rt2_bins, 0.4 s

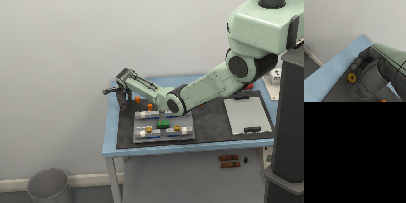R 825 -82 39, -1 0 -100, 84 -55 -1, 40, tips 19 26 148, 31 86 150, 8 85 150, -14 48 80. Base. Camera -502 911 1222, 61 -54 -58, -70 -71 -8

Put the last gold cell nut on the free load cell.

0 128 128 120 128 128 128 165 128 128 128 128 128 128 128 128 128 128 128 128 128 128 128
